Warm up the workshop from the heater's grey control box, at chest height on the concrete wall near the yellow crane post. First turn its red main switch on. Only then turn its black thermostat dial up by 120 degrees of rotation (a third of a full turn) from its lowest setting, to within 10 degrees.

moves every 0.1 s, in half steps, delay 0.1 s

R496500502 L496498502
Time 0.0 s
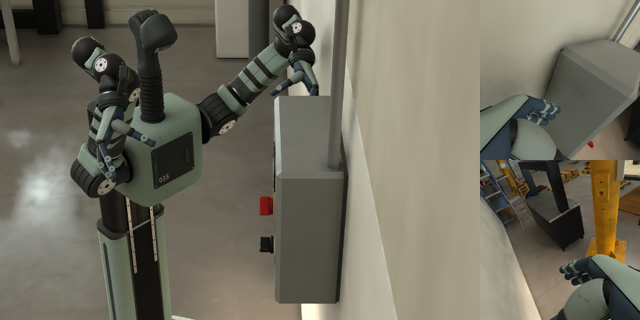C534 R443714574569550447428538442081t513490603i518589604m503590605r489590602e426722664 L526733660437545437422470555080t513510603i518411604m503411605r489410602e532742760

R500506498502496500500t500503501i500497501m500496500r500496500
R506518492504490500500t500507501i500493501m500493500r500493500e498500498
R514540482506480500500t500510501i500490501m500490500r500490500e500500498 L498500500
R525562473508468500500t500511500i500490500m500489500r500490500e500504486
R533578471506460496500t500511500i500490500m500489500r500489500
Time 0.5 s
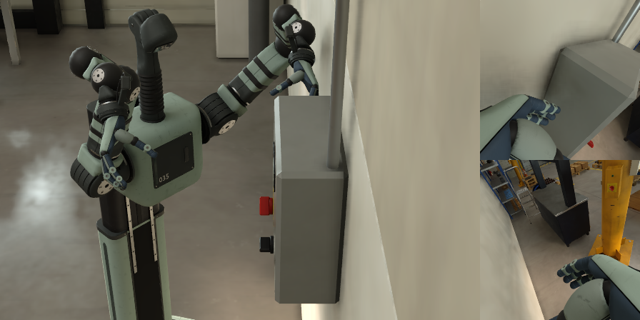C534 R446721572574552457435540435070t513498605i518580606m503581605r490581602e426722664 L526733660437545437422470555080t513510603i518411604m503411605r489410602e532742760

R537586475504456494500t500511500i500490500m500489500r500489500
R542588485500456492500t500511500i500489500m500489500r500489500e508506480 L496498500
R544586497494458488500t500511500i500489500m500489500r500490500e512508484
R548582513486458484500t500508499i500497499m500498499r500495500e520510494
R549578529478460482500t500499500i500499500m500499500r500499500e518506506
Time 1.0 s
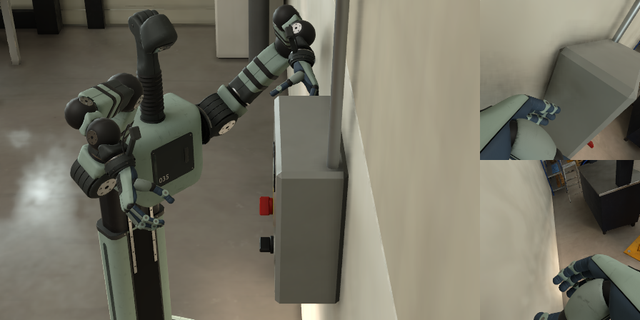C534 R459744568589545491469543415037t513514605i518564606m503564605r490565602e428724658 L526734659437545437422470555080t513510603i518411604m503411605r489410602e532742760

R551572545472466479500t500499500i500498500m500498500r500498500e520504516
R549562557464470477500t500501500i500499500m500499500e520504522
R545550567458474477500t501515497i500492498m500496499e507500524
R540542573454478479500t500501500i500499500m500499500e488492522
R536534577452480481500t500503500i500498500m500499500e476488509
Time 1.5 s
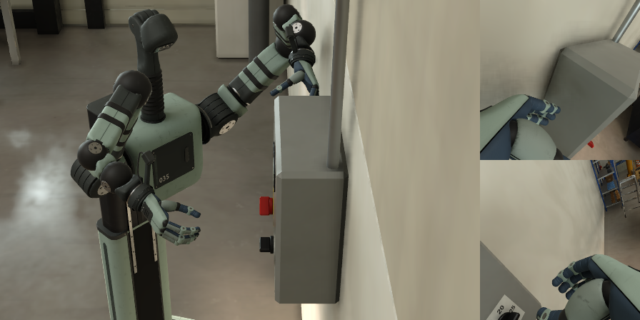C534 R473761583596527507503515401027t513521603i518560604m503562605r490562602e432725663 L526734660437545437422470555080t513510603i518411604m503411605r489410602e532742760

R534528577452482483500t499495501i500502501e464486487
R534526575452482485500e449486461
R532522573452482487500e430492427
R531520569450482489500i500501500e418508392
R529520567450480491500e423532364
